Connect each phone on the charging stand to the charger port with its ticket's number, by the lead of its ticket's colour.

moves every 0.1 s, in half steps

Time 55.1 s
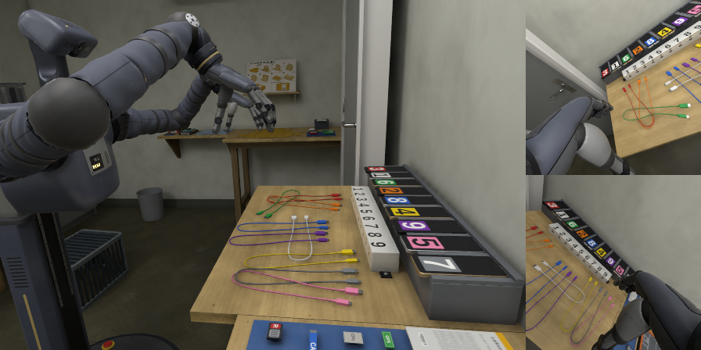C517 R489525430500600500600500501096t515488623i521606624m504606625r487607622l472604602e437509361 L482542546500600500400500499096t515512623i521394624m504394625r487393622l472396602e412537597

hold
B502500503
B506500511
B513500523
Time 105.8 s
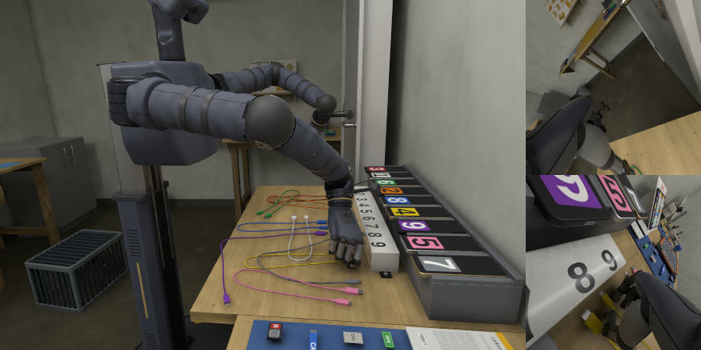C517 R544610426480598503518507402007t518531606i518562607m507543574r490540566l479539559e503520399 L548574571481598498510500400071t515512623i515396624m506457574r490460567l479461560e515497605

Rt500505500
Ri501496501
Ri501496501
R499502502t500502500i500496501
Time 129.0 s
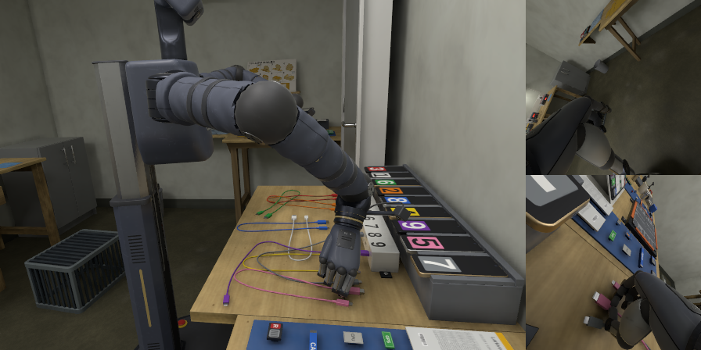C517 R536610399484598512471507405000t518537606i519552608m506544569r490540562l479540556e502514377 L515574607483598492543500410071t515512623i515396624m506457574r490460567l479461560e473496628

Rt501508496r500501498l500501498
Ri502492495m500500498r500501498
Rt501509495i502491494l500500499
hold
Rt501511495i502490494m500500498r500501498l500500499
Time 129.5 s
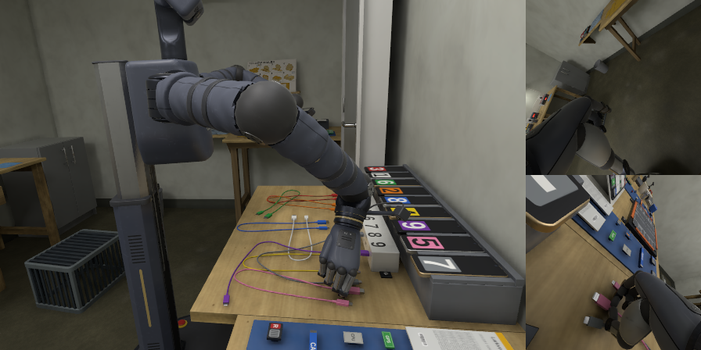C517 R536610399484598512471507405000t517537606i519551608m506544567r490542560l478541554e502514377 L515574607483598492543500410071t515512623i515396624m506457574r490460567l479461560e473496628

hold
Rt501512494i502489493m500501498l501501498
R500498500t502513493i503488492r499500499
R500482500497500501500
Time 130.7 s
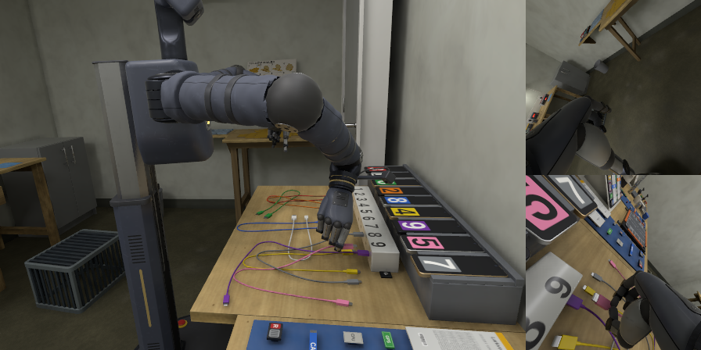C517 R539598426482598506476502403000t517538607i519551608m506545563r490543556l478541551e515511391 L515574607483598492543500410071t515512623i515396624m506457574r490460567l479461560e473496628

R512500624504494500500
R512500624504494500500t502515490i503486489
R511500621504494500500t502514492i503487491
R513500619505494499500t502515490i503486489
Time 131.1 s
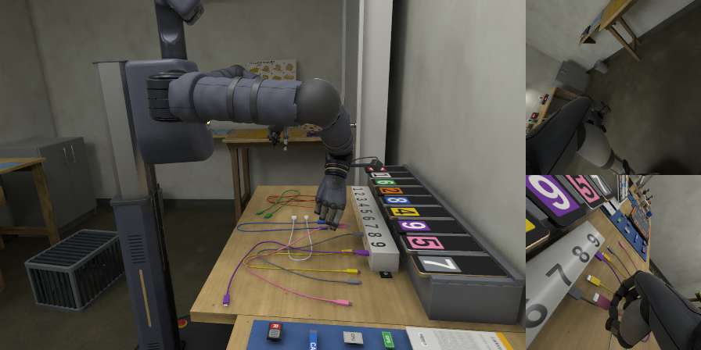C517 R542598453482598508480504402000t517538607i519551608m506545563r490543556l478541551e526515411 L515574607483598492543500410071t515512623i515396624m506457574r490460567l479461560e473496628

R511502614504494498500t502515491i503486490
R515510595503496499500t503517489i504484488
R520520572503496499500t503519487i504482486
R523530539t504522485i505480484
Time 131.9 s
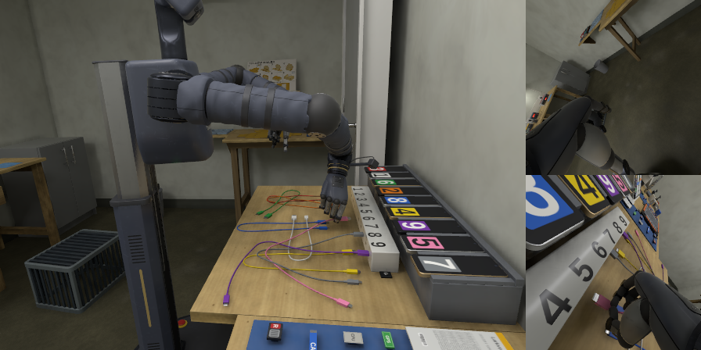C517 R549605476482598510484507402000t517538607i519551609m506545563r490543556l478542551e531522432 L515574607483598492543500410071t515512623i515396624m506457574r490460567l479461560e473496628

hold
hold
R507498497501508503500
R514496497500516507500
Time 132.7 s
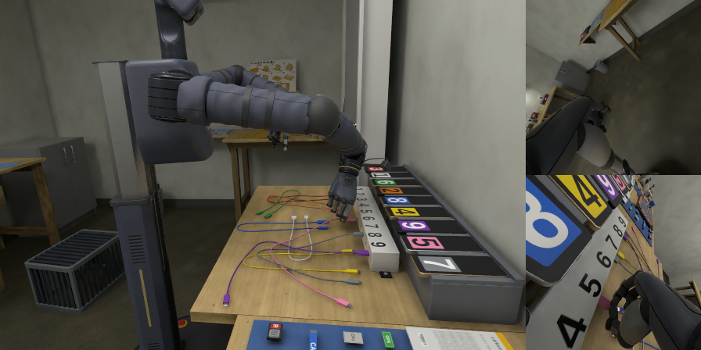C517 R554604475479597513473506404000t517538607i519551609m506546562r489544556l478542550e531523434 L515574607483598492543500410071t515512623i515396624m506457574r490460567l479461560e473496628

R511500497
R511500497t503515490i504485489m500499501l500500501
R511500497t503518488i504483486
Rt504521486i505481484
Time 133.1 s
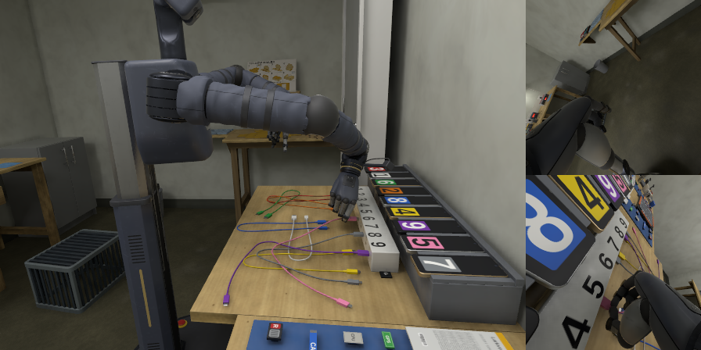C517 R555604475479597513472506404000t517539607i519551609m506545562r489544556l478542551e531523435 L515574607483598492543500410071t515512623i515396624m506457574r490460567l479461560e473496628

Rt504523484i505479482
Rt505525481i506477479
R508498498t506527478i507475476
R511498497
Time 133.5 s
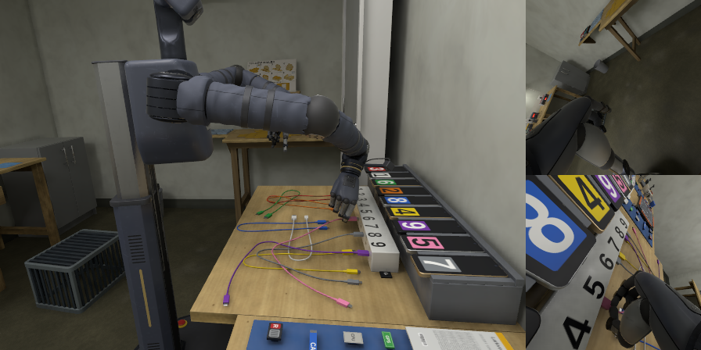C517 R555604475479597513473506404000t516539607i519552609m506545563r489544556l477542551e531523435 L515574607483598492543500410071t515512623i515396624m506457574r490460567l479461560e473496628

R514498497
R516500496
R519500495
hold
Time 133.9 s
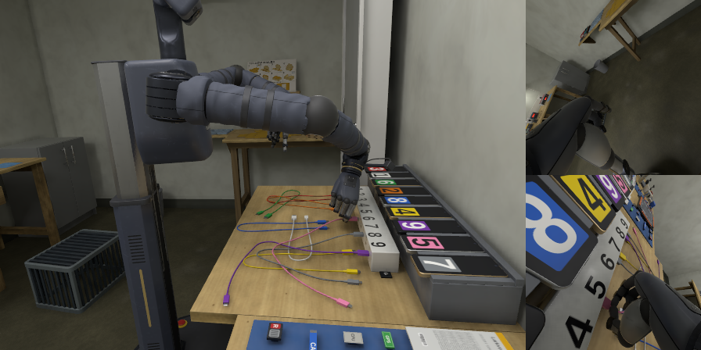C517 R556604475478597513473506404000t516540607i519552609m506545563r489544556l477542551e531524436 L515574607483598492543500410071t515512623i515396624m506457574r490460567l479461560e473496628

hold
R520498493
hold
R515500495
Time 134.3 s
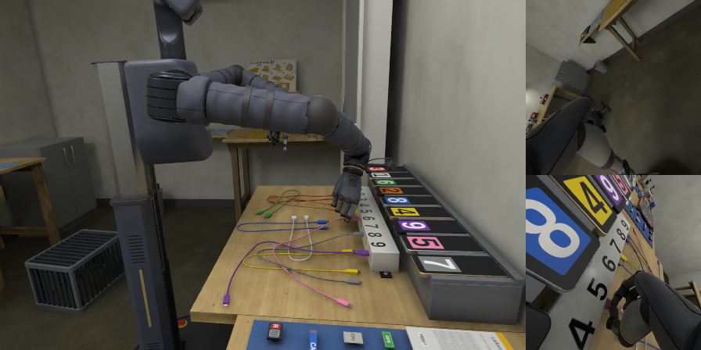C517 R557604475478597513473506404000t516540607i519552609m506545563r489544556l477542551e531523436 L515574607483598492543500410071t515512623i515396624m506457574r490460567l479461560e473496628

hold
hold
hold
R504498498500500500500
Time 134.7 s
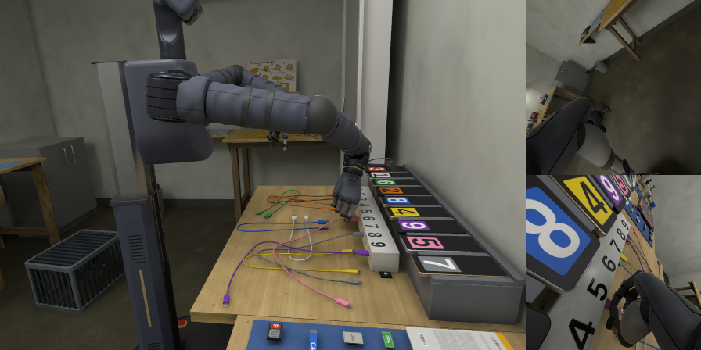C517 R557604475478597513473506404000t516540607i519552609m506545563r489544556l477542551e531524436 L515574607483598492543500410071t515512623i515396624m506457574r490460567l479461560e473496628

R493498500t504520485i505481483m500500502r500498502l501499502
R490500501t502505494i501497493m500499507r500499504l501499503
R489500503t501494499i499509498m500499506r501498508l501497507
R489498503t501491501i499511499m500500508r501499504l500498504
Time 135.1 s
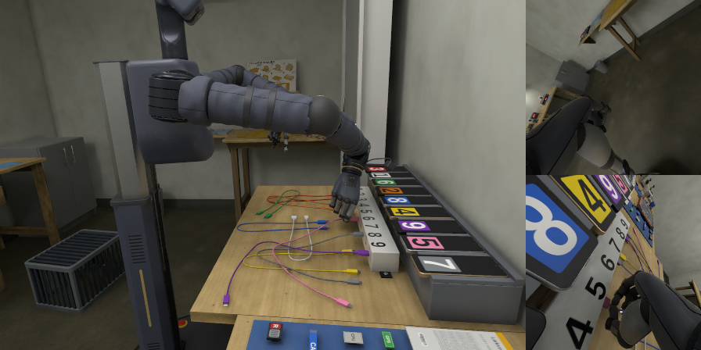C517 R556604475478597513473506404000t518538605i519556606m506544569r490541562l478540556e531523435 L515574607483598492543500410071t515512623i515396624m506457574r490460567l479461560e473496628

R493496500500498500500t500494502i499507502r500500502l500500502
R494486499497494498500t500496500i499504501m500499503r500500502l501500502
R491474499492488498500m500500502l501500502
R474464501490482497500i500501500r500500502e506460501
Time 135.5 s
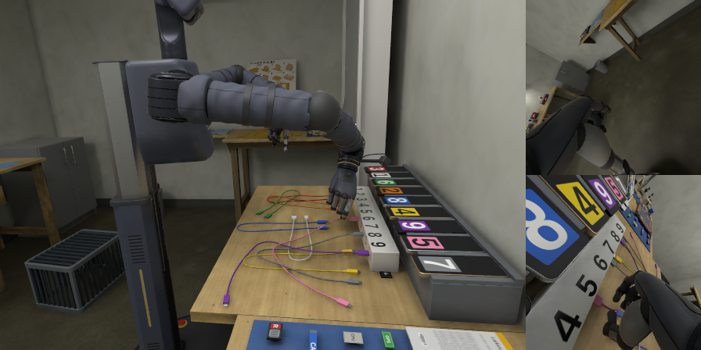C517 R554601475479597509477504403006t518532606i518563608m506543574r490541564l479539558e531521434 L515574607483598492543500410071t515512623i515396624m506457574r490460567l479461560e473496628

R455460501491480495500r500499501l500500501e505442496
R433472499493484496500r500499501e502456492
R422488498498488499500r500499501
R423498496499492502500
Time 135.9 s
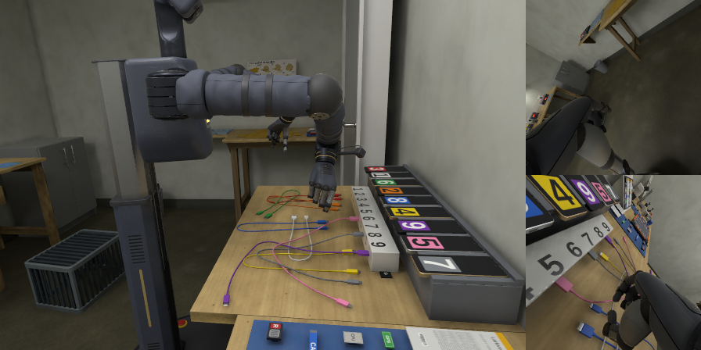C517 R539595474481598502491500400007t518532606i518563608m506544574r490540566l478539559e532512432 L515574607483598492543500410071t515512623i515396624m506457574r490460567l479461560e473495628

R434502498499494502500
R456514499500494500500
R477522500
R491516499
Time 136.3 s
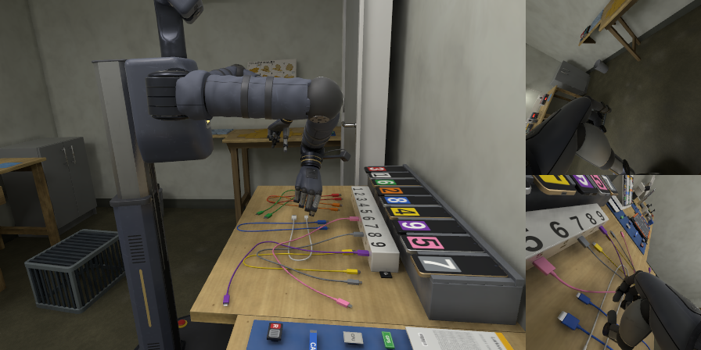C517 R531598474482598501494500400007t518532606i518563608m506544574r490540566l478539559e532514431 L515574607483598492543500410071t515512623i515396624m506457574r490460567l479461560e473495628

hold
hold
hold
R510510499499498502500
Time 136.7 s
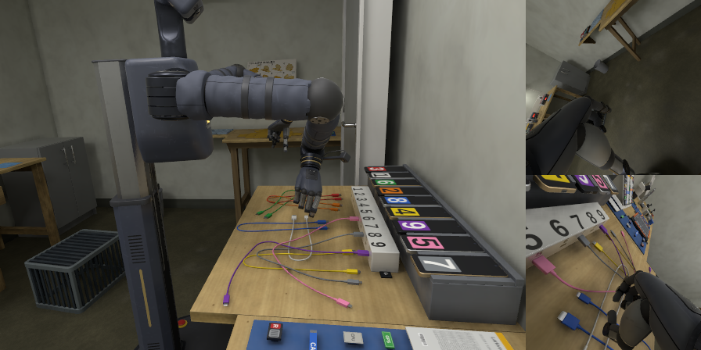C517 R531598474481598501494500400007t518532606i518563608m506544574r490540566l478539559e532514431 L515574607483598492543500410071t515512623i515396624m506457574r490460567l479461560e473495628

R518524497499496502500
R522538494500494500500
R520544493500494500500
R511534497
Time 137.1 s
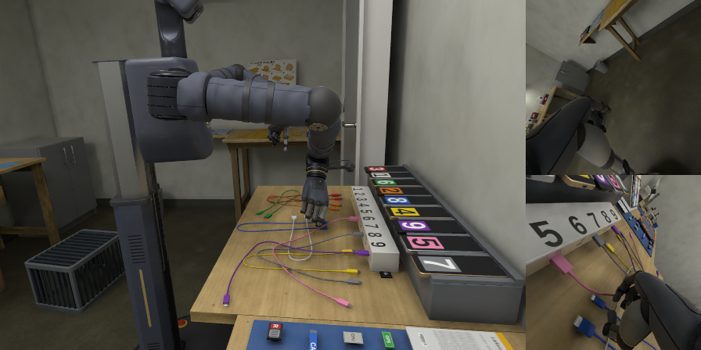C517 R535607473480598500498499400007t518532606i518563608m506544574r490540566l478539559e531518433 L515574607483598492543500410071t515512623i515396624m506457574r490460567l479461560e473495628

R504522500
R500516500
R500514500
R500508500
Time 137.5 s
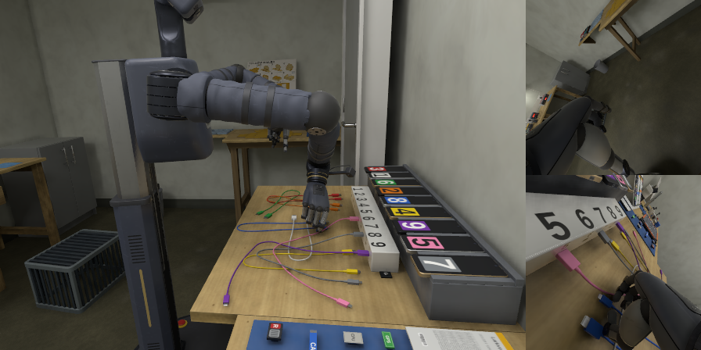C517 R535610473480598500498499400007t518532606i518563608m506544574r490540566l478539559e531521434 L515574607483598492543500410071t515512623i515396624m506457574r490460567l479461560e473495628

hold
hold
Rt500505500i500495500
hold
Ri501495500
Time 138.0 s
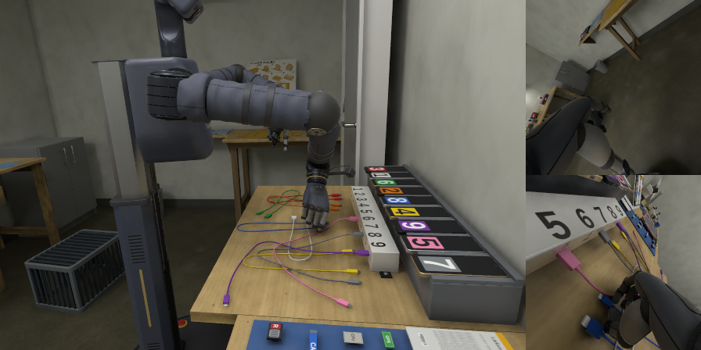C517 R535610473480598500498499400001t518536606i518559608m506544574r490540566l478539559e531521434 L515574607483598492543500410071t515512623i515396624m506457574r490460567l479461560e473495628

Ri501495500
Ri501495500
Rt500501500i500495499
Rt500502500i500495499
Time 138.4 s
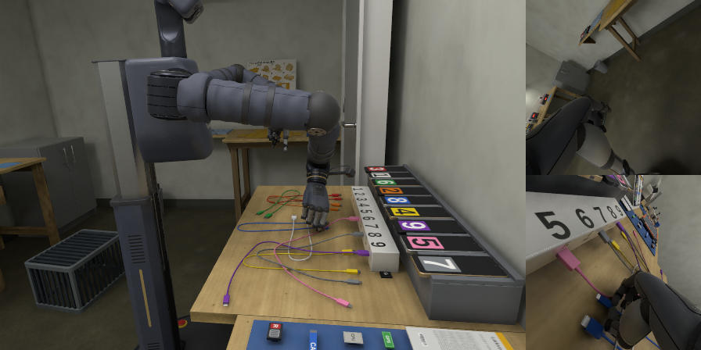C517 R535610473480598500498499400000t517537606i519554608m506544574r490540566l478539559e531521434 L515574607483598492543500410071t515512623i515396624m506457574r490460567l479461560e473495628

Rt500503500i501495499
Rt500499500i500499500
Rt501504498i501496498m500500499r500500499l501500499
Ri501496497m500500497r500500498
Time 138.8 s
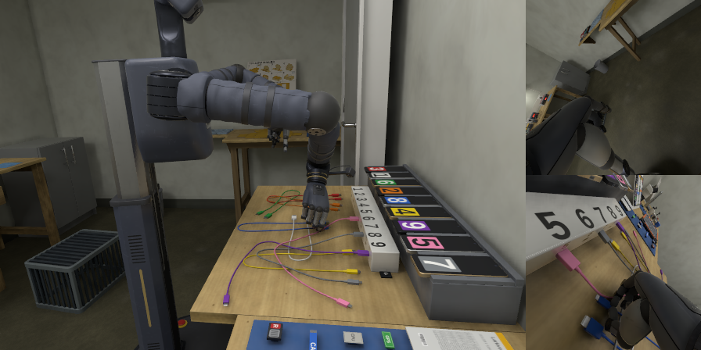C517 R535610473480598500498499400000t518537606i519552608m507544574r490540565l479539559e531521434 L515574607483598492543500410071t515512623i515396624m506457574r490460567l479461560e473495628

Rl500500498
Rt501505497i501495497m500500497r500501498l500500498
Rt500506497r500501498l500500498
Ri500494497m500500498r500501498l500501498
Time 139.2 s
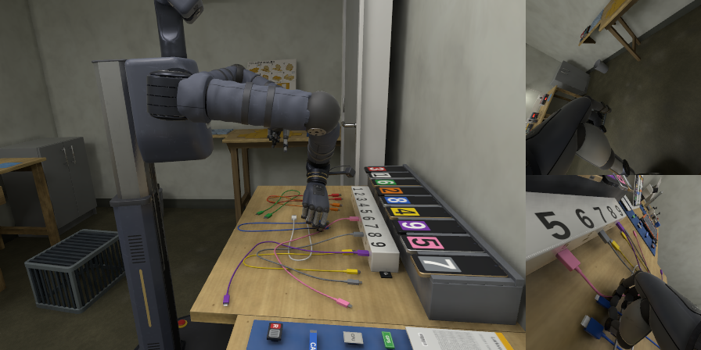C517 R535610473480598500498499400000t518537606i520552608m507544570r490541563l479540556e531521434 L515574607483598492543500410071t515512623i515396624m506457574r490460567l479461560e473495628

Rt500507496i500493496m500500498r500500498l500501498
Rt501508496m500500497r500500498
Ri502492495r500501498l500500499
Rt502509495m500500498l500500499
Rt502510495i502491494r499501498l500500499
hold
Rt501511494i502490493m500501498l500501499
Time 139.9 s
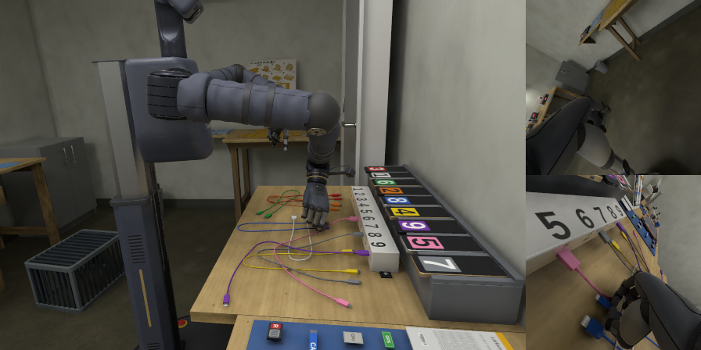C517 R535610473480598500498499400000t517538606i519552608m507544567r490542559l478540554e531521434 L515574607483598492543500410071t515512623i515396624m506457574r490460567l479461560e473495628

hold
R493498500t502512493i502489492r500500498l501501498
R479496499
R475480499t502514492i502487491m500500499r500501498
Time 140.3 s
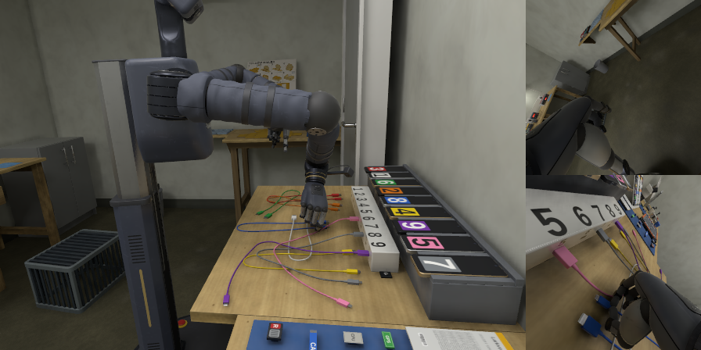C517 R534610473480598500498499400000t517538606i520552608m507545565r490542557l478542552e531521434 L515574607483598492543500410071t515512623i515396624m506457574r490460567l479461560e473495628

R482458499
R498442499502502501500
R516434500502504501500
R538440502500506500500
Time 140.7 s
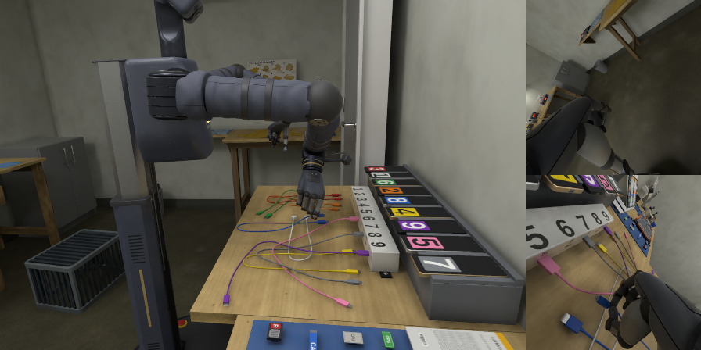C517 R532600473481598501497500400000t517538607i519552608m507545564r490543556l479542552e532514430 L515574607483598492543500410071t515512623i515396624m506457574r490460567l479461560e473495628

R561456504500508500500
R579468505500510500500
R588474504500510500500
R588482504500510500500t502515491i503486490m500500499l500500499
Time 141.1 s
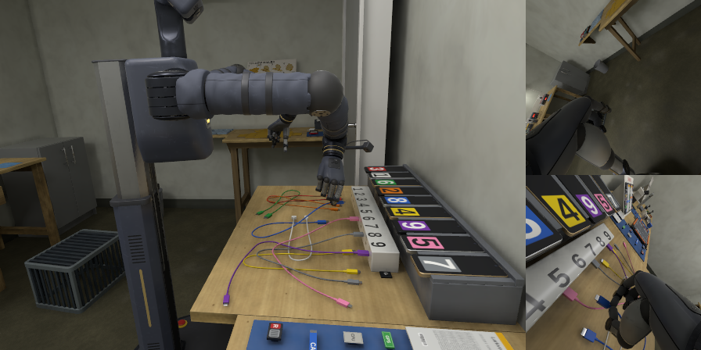C517 R549590474480598502489500401000t517538607i519552608m507545564r490543556l479542552e532510433 L515574607483598492543500410071t515512623i515396624m506457574r490460567l479461560e473495628

R582494500500508500500t503518489i504483488
R567504498501506498500t503519487i504482486
R550510495t503520486
R529510494t504521486i505481485m500500501l500500501
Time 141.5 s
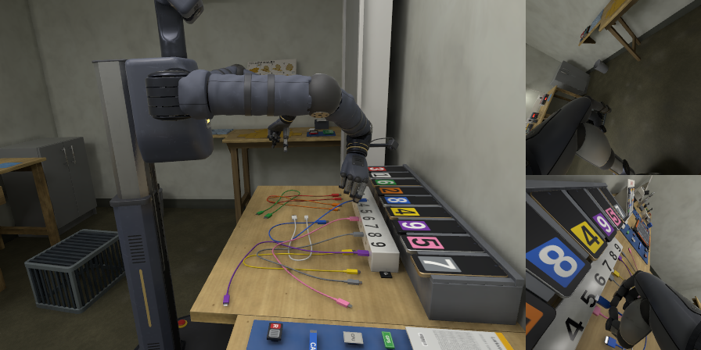C517 R562590474480598504485501401000t517538607i519552609m507545563r490543556l478542551e532512439 L515574607483598492543500410071t515512623i515396624m506457574r490460567l479461560e473495628

R512506496t503519487i504482486m499500500
Rt502515491i503486490m500500499r500500499l500500499
R499500502t502514491i503487490l500500499
hold
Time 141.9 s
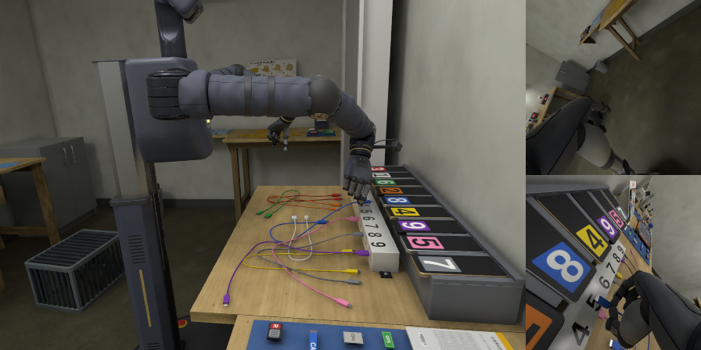C517 R565591473481598504485501401000t517538607i519552609m507545562r490543556l478542550e532513440 L515574607483598492543500410071t515512623i515396624m506457574r490460567l479461560e473495628

R502498501500502500500
R507498500498510503500
R514496497499518506500
R522496494500518504500
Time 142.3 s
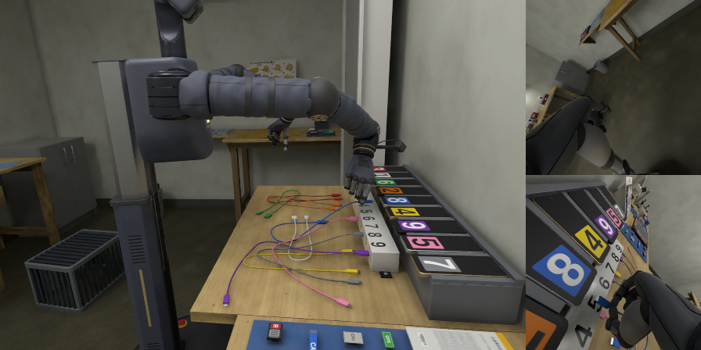C517 R567590473479598504478499402000t517538607i519552609m507545562r490543555l478542550e532514442 L515574607483598492543500410071t515512623i515396624m506457574r490460567l479461560e473495628

R525498494501512503500
R518500497
R513500498
R511500497498500499500
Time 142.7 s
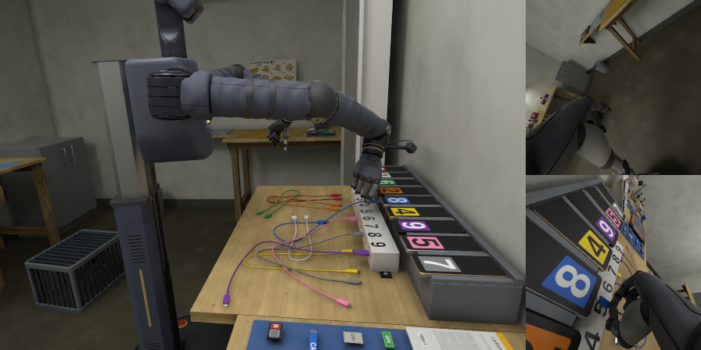C517 R571590473477597506473500404000t517538607i519552609m507545562r490543555l478542550e532516446 L515574607483598492543500410071t515512623i515396624m506457574r490460567l479461560e473495628

R511498497t503516490i503485489
Rt504519488i504483487
Rt504521486i505480484
Rt505523483i506478481
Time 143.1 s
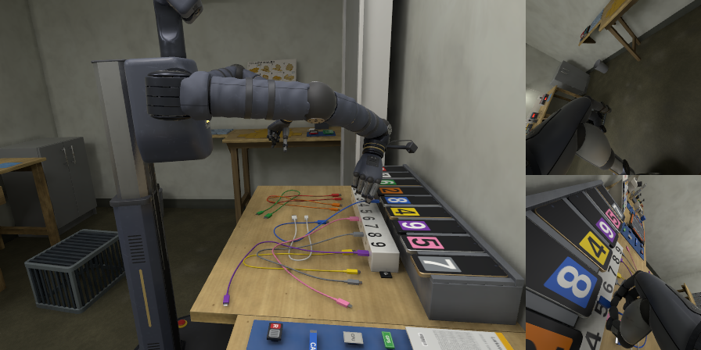C517 R571590473478597505473499404000t516539607i519552609m507545562r490543555l478542550e532516447 L515574607483598492543500410071t515512623i515396624m506457574r490460567l479461560e473495628

Rt505526480i506476478
R509500496t506527478i507475476
R512500496
R515500495i507474475
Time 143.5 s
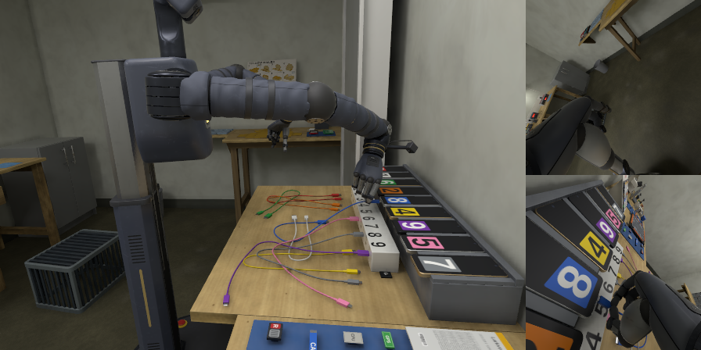C517 R571590473477597505473499404000t516540607i519552609m507545562r490543555l478542550e532516447 L515574607483598492543500410071t515512623i515396624m506457574r490460567l479461560e473495628

R517500494
R519500495
hold
hold
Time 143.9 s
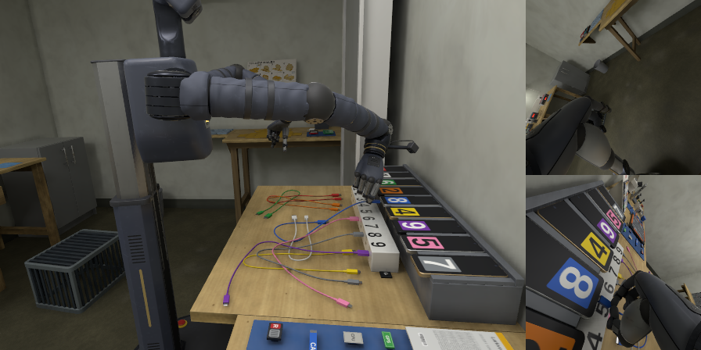C517 R572590473477597505473499404000t516540607i519553610m507545562r490543555l478542550e532517448 L514574607483598492543500410071t515512623i515396624m506457574r490460567l479461560e473495628

R517500494
R520500493
R520500493
hold
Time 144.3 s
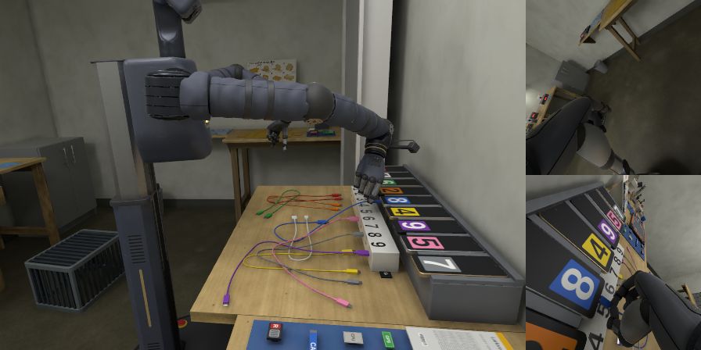C517 R573590472477597505473499404000t516540607i519553610m507545562r490543555l478542550e532517449 L514574607483598492543500410071t515512623i515396624m506457574r490460567l479461560e473495628

R515500495
hold
R514500497t507526478
R503500499t505520485i505480482m500500502r500499502l501500501
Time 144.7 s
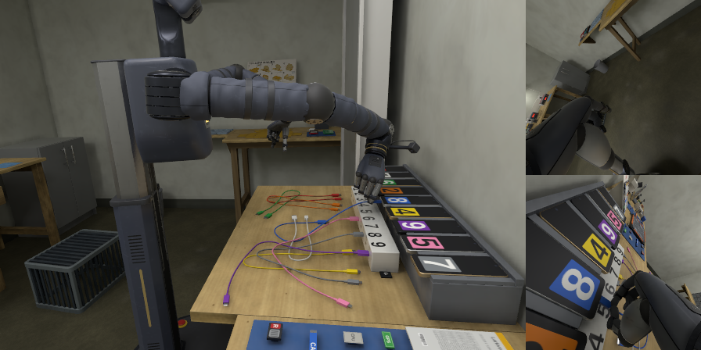C517 R573590472477597505473499404000t516541607i519553610m507545562r490543555l478542550e532517449 L514574607483598492543500410071t515512623i515396624m506457574r490460567l479461560e473495628

R493500500t503505494i502496493m500499505r500499504l501499503
R490500501499500502500t502493500i500508498m499499509r500498508l501498508
R492498502t501491501i498510499m499500506r500499505l501498505
R493498503t500490502i497510501m500500506
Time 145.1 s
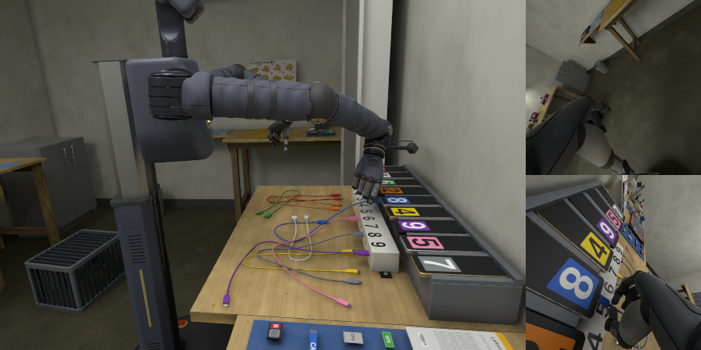C517 R571590473477597505472498404001t518535607i519559607m506544570r490541562l479540557e532516447 L515574607483598492543500410071t515512623i515396624m506457574r490460567l479461560e473495628

R495496501500498500500t500496500i499504501m500500502r500500502l500500502
R494484499501490498500t500498499i500502500m500500502
R488472493501484494500m500500502r500500502
R471476474501480494500r500500502l501500501
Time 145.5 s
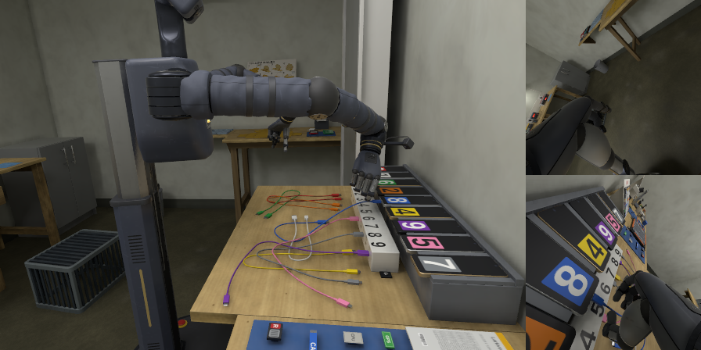C517 R570587472479598504479499402008t518531606i518564608m506544573r490541564l478540559e532512443 L515574607483598492543500410071t515512623i515396624m506457574r490460567l479461560e473495628

R453488451500480496500
R435508429499484497500
R426524414500488500500i500499500e483482399 Le500500500
R421530406501488503500
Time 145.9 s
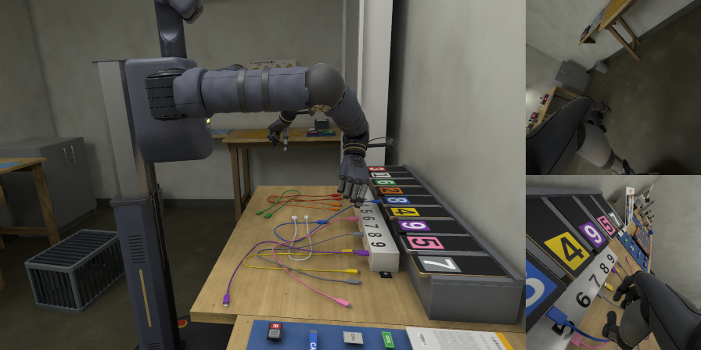C517 R559587461482598501490499400009t518530606i518564608m506544574r490541566l479539559e530507422 L515574607483598492543500410071t515512623i515396624m506457574r490460567l479461560e473495628

R418530407501488503500
R426526416500490500500
R441524432499492502500
R461528456499492502500
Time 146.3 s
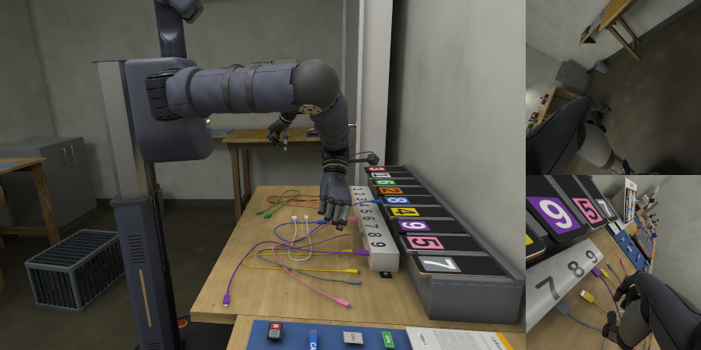C517 R541594440482598500499500400008t518530606i518564608m506544574r490541566l479539559e523506403 L515574607483598492543500410071t515512623i515396624m506457574r490460567l479461560e473495628

R481532477
R493520491
hold
hold
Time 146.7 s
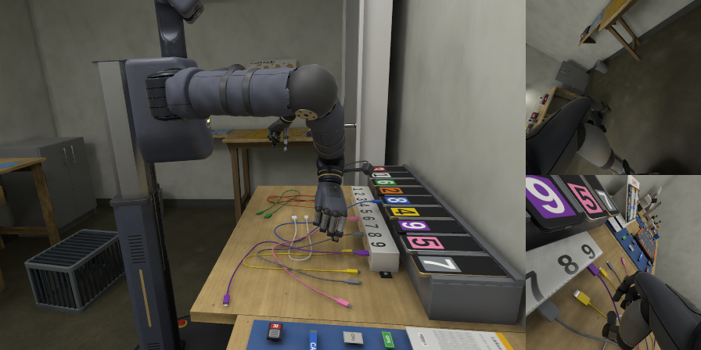C517 R539598437481598499501500400008t518530606i518563608m506544574r490541566l479539559e522508401 L515574607483598492543500410071t515512623i515396624m506457574r490460567l479461560e473495628

R507510500
R519524500
R523538500
R521544501
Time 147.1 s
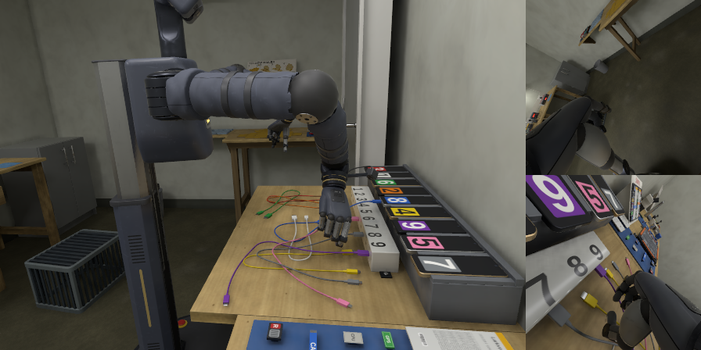C517 R542603437481598499501500400008t518530606i518563608m506544574r490541566l479539559e523511403 L515574607483598492543500410071t515512623i515396624m506457574r490460567l479461560e473495628

R512534500
R504520500
R500514500500500500500
R500514500
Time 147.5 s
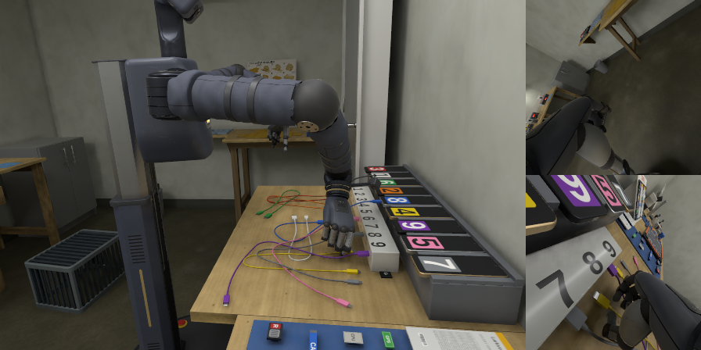C517 R543609437481598499501499400008t518530606i518563608m506544574r490541566l479539559e524515405 L515574607483598492543500410071t515512623i515396624m506457574r490460567l479461560e473495628

R500510500
hold
hold
Rt500504500i500496500
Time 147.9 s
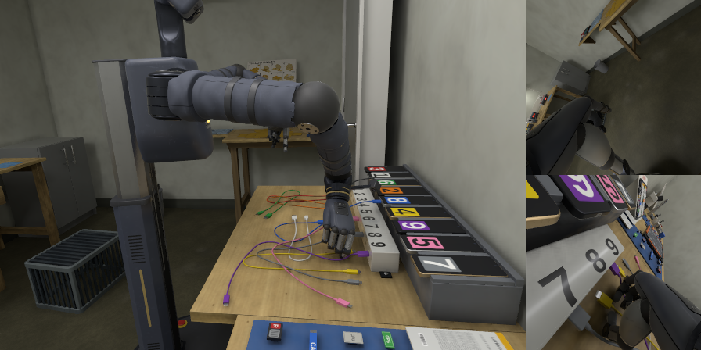C517 R543610437481598499501499400008t518530606i518563608m506544574r490541566l479539559e524515406 L515574607483598492543500410071t515512623i515396624m506457574r490460567l479461560e473495628

Rt500505500i500495500
Ri501495500
Ri501495500
Ri501495500
